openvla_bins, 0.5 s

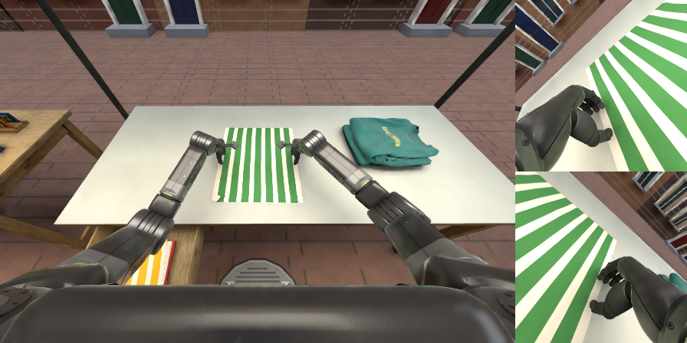R 172 -65 801, 0 59 81, 1 -81 59, 43, tips 15 18 124, 21 76 126, 4 76 125, -12 76 121, -28 78 109. L -166 -66 803, 0 58 81, -2 81 -58, 43, tips 15 -18 125, 21 -76 125, 4 -76 125, -12 -76 122, -27 -78 109. Base. Head 0 54. Camera 1445, 0 -58 -81

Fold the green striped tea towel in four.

128 135 138 128 128 128 115 128 128 128 128 128 128 128 128 128 128 128 128 128 128 128 128 135 138 128 128 128 114 128 128 128 128 128 128 128 128 128 128 128 128 128 128 128 128 128 128 128 128
